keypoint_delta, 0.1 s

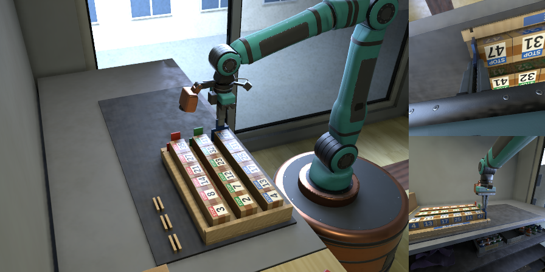R 59 731 1169, -3 100 -2, 36 -1 -93, 4. Camera 852, 0 56 83, 100 0 0

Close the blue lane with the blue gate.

R500508500502499496498499504
